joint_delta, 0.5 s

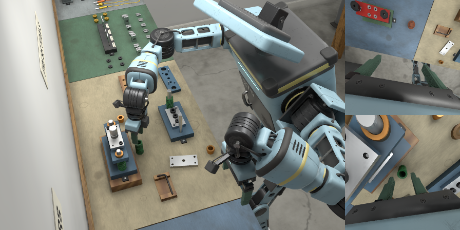R joints 112 13 -94 74 -92 88 -84, 564 -52 979, 5 -4 -100, -58 -82 1, 44. L joints 146 72 -93 109 112 -115 42, 376 398 1204, 0 0 -100, 0 -100 0, 110. Torso joints 458. Base. Camera 679 897 2060, -18 -67 -72, -95 30 -4

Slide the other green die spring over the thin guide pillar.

R491500495501491489503500 B500500500
